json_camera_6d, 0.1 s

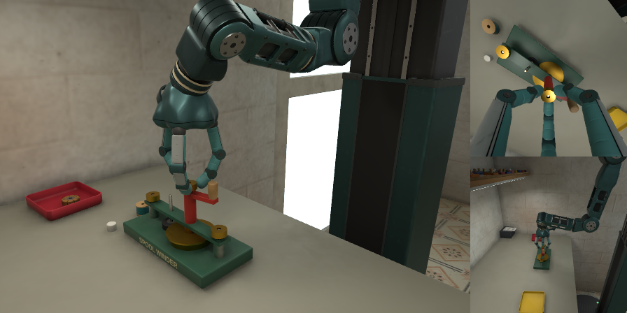R -74 40 564, 0 95 30, 78 19 -60, 21, tips 0 -19 152, 16 9 152, -16 9 152. Base. Camera 340, 0 -95 -31
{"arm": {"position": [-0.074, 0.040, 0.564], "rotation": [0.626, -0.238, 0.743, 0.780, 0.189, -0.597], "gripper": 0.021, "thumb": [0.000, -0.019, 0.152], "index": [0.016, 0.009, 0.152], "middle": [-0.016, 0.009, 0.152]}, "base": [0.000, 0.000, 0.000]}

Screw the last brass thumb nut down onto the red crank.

{"arm": {"position": [-0.074, 0.040, 0.563], "rotation": [0.919, -0.121, 0.376, 0.395, 0.282, -0.874], "gripper": 0.006, "thumb": [0.000, -0.012, 0.149], "index": [0.007, 0.004, 0.147], "middle": [-0.007, 0.004, 0.147]}, "base": [0.000, 0.000, 0.000]}
